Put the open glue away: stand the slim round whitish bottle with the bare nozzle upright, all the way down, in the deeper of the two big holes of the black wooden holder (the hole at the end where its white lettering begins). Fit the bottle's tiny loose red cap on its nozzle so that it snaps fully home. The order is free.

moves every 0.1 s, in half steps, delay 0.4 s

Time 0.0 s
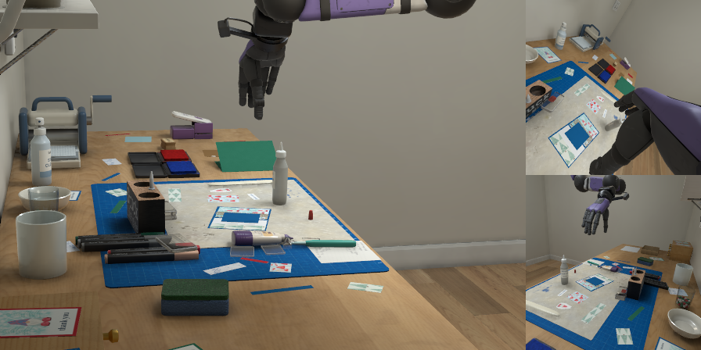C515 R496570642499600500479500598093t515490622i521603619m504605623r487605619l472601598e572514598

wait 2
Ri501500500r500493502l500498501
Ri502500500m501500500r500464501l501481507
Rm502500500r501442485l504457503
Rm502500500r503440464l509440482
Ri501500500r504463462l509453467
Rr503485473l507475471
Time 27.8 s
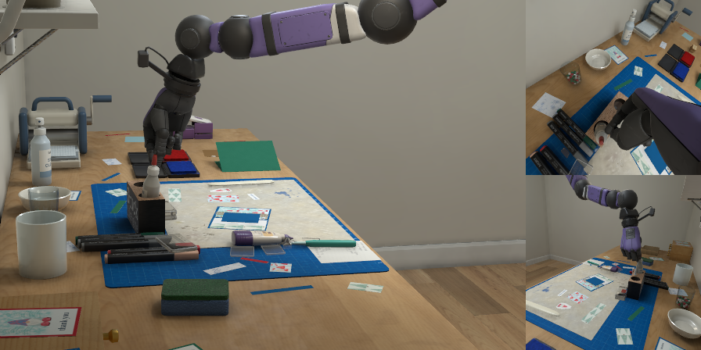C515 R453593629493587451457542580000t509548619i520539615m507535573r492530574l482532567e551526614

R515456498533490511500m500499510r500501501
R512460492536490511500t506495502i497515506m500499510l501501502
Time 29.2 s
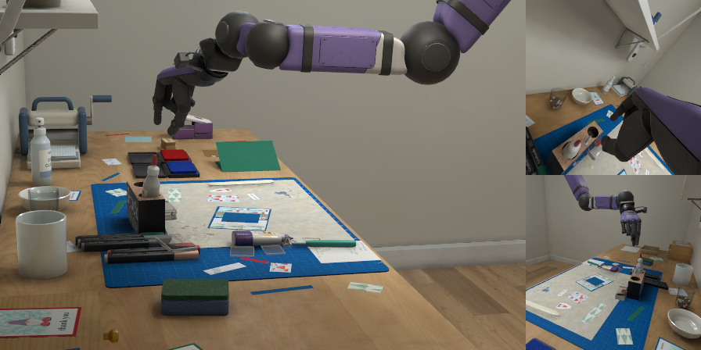C515 R458576631474596513440474575014t514525622i516571623m506536587r491531578l482532570e566539595

hold
hold
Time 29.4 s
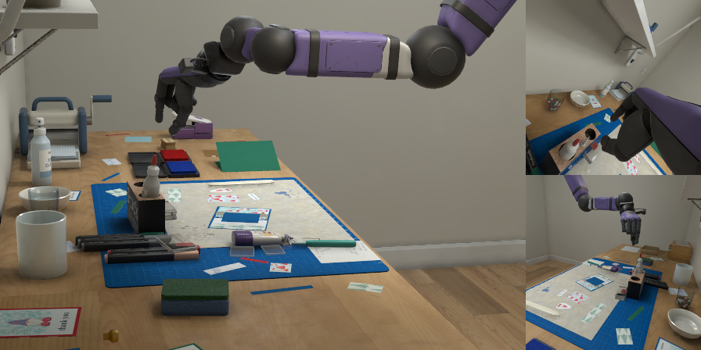C515 R459576630473595517439469573013t515525622i515570623m506536587r491531578l482532570e568541594

Rt503501500
Rt525513499i500520499m499508513r500501505l500501501
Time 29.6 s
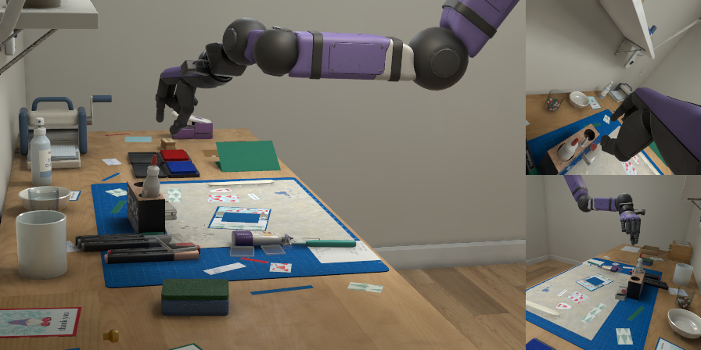C515 R459576630472594518439468572013t515525622i515570623m506536587r491531578l482532570e569541594

Rt545532488i501545490m497543535r497519528l498505512
Rt547550472i505558477m498582529r493566538l488533531
Rt524558460i507545475m499600495r492594517l478570522
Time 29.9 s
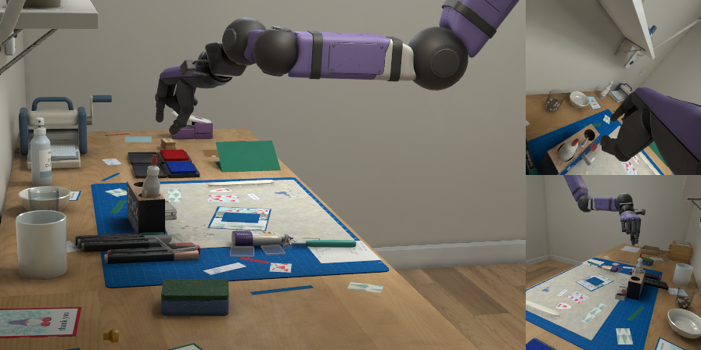C515 R459576630472594518439468572013t515525622i515570623m506536587r491531578l482532570e569541594

Rt495551462i509526479m501571477r495582491l479576499
Rt485532476i507511489l488551484
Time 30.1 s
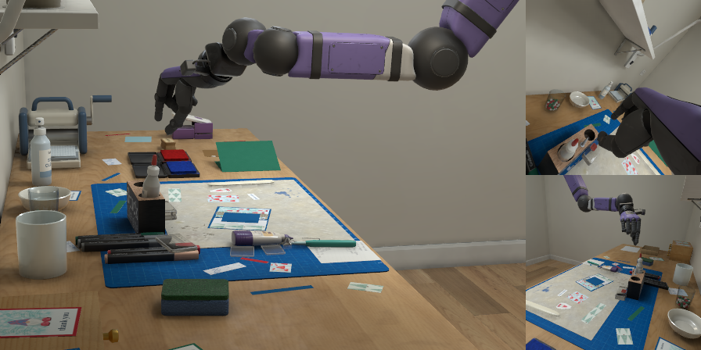C515 R459576630472594518439468572015t531531622i515582623m505541596r491532582l481533571e569541594

Rt491510493i503500501m501504496r500515489l498518488
Rt497495505i496479518m500483513r500503498l501507493
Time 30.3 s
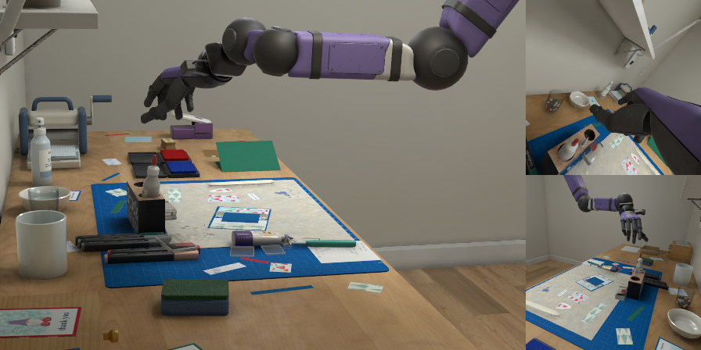C515 R459576630472594518439468572031t567563605i518622609m503596624r486571616l476550595e569541594

Rt495479513i491449528m499440523r501469516l502490507
Rt484466512i492427521m500411503r505421510l508453516
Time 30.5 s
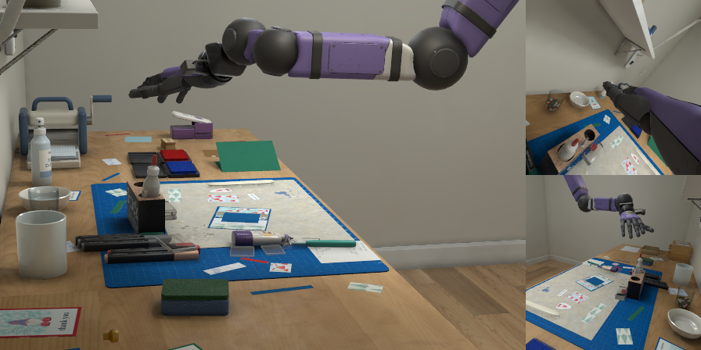C515 R459576630472594518439468572028t565597578i524637596m504644603r483628606l459606594e569541594

Rt472457502i498435507m502416477r507410487l516426500
Rt472463494r506434467l517434480
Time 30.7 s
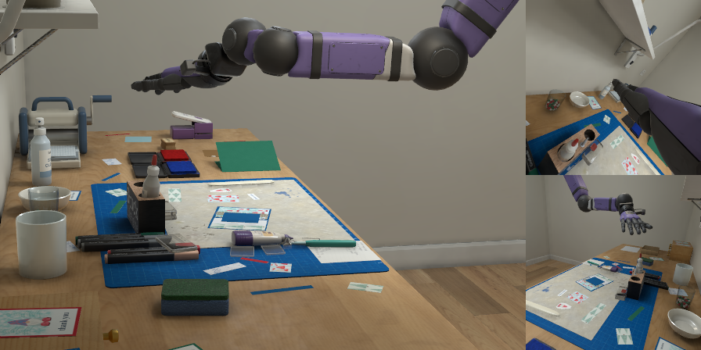C515 R459576630472594518439468572024t558602575i525636597m505645602r483635600l459615587e569541594

Rt481475495i501485497m502482481l519465471
Rt491490497i500495498m501494492l509489481
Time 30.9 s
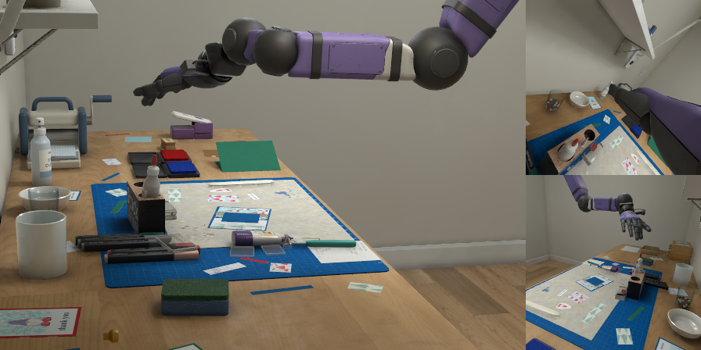C515 R459576630472594518439468572001t554590585i518604619m504607622r483617612l461609591e569541594

Rt496497497i500497499m500496492r501496492
R498506493t499499499r501497493l501499496
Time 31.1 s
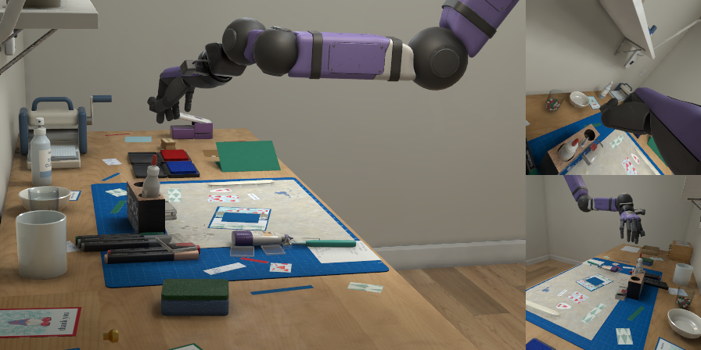C515 R459576630472594518439468572000t537564586i517559622m505549605r488550605l464552597e569541594

R493518478t497498498i500498500
R490528464i500499500
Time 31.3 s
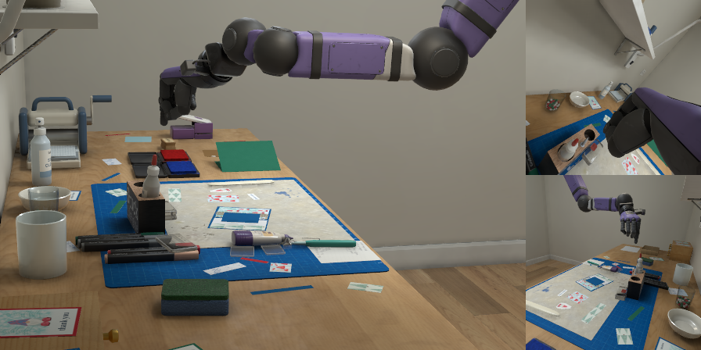C515 R459576630472594518439468572000t525547583i518553620m506540594r490534586l479534577e569541594

R488532457i500499500
R490530464
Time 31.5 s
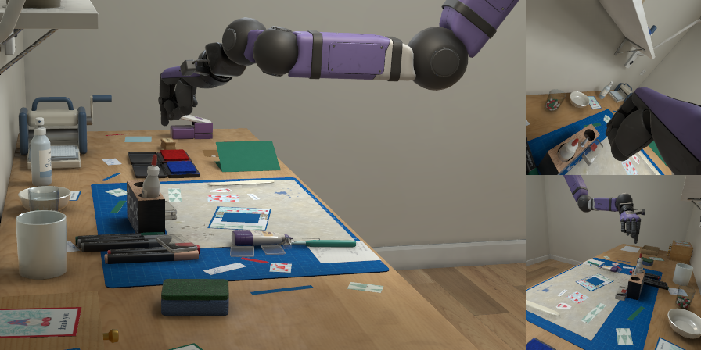C515 R459576630472594518439468572000t524546582i518550619m506537589r491532582l480533572e569541594

R491524471
R496516483
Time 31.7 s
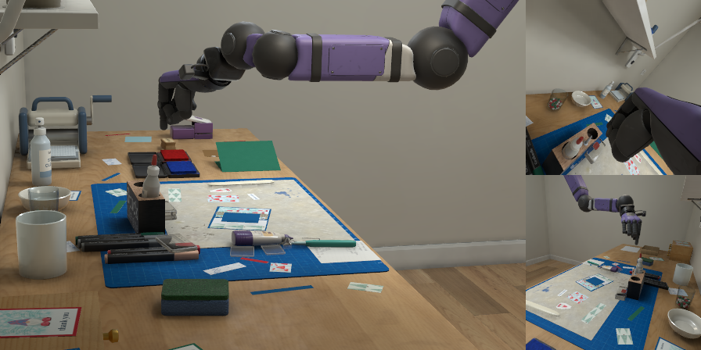C515 R458578628472594518439468572000t522545581i518550619m506537587r491531579l481532571e568541594

hold
hold
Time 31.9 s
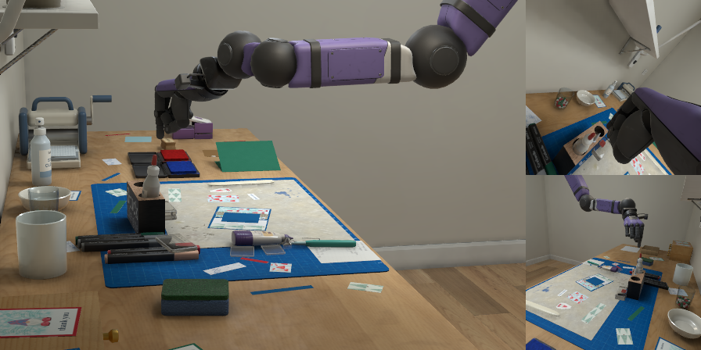C515 R457581623472594518439468572000t521545580i518549619m506537587r491531578l481532571e568540592

hold
R500500500
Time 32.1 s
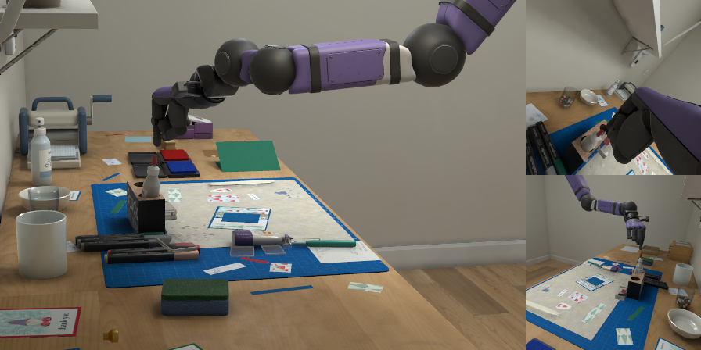C515 R456583621472594518439468572000t521545580i518549619m506537587r491531578l481532571e567540590

hold
hold
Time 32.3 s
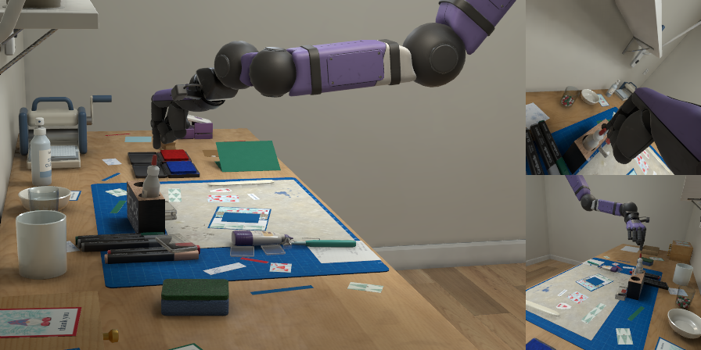C515 R456584620472594518439468572000t521545580i518549619m506537587r491531578l481532571e566540590

R500502500
R497506503
R497508503
R496510504
R499510501
R499512501
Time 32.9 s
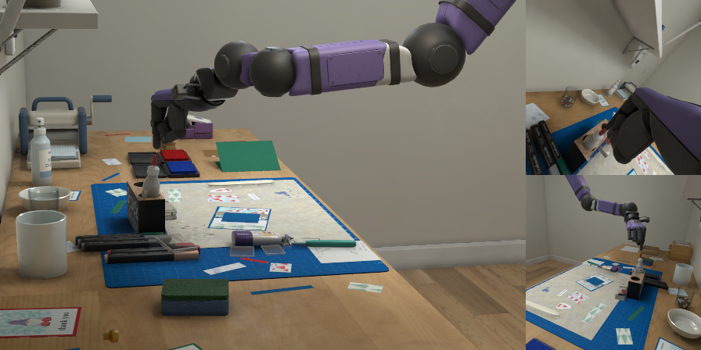C515 R456584620472594518439468572000t521545580i518549619m506537587r491531578l481532571e567540590

R500512500
R501512501
